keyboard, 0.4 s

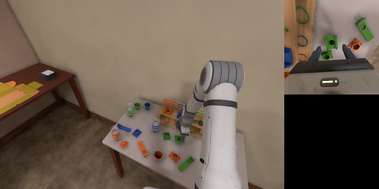R 261 766 484, 0 100 -1, -12 -1 -99, 72. Base. Camera 856, 0 65 76, 100 0 0

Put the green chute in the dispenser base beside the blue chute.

> f19
